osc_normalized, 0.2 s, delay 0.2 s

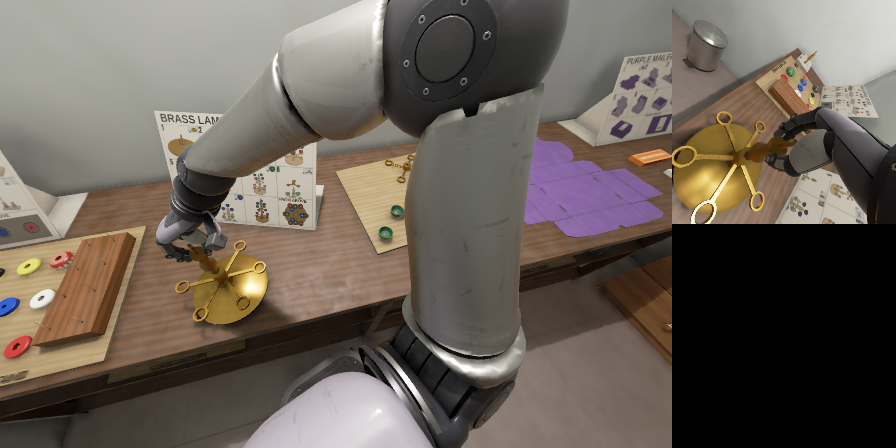R 423 82 182, -1 0 -100, 35 94 0, 21, tips 12 23 104, 20 56 104, 5 57 104, -8 35 48. Base. Head -31 54. Camera 113 -39 557, 51 -30 -81, -51 -86 0

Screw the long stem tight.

[-0.001, 0.001, -0.002, 0.002, 0.003, 0.503, 0.36, -0.004, -0.035, 0.004, 0.002, 0.023, 0.002, 0.001, 0.020, 0.002, 0.000, -0.003, 0.007, 0.000, 0.000, 0.000, 0.000, 0.000]
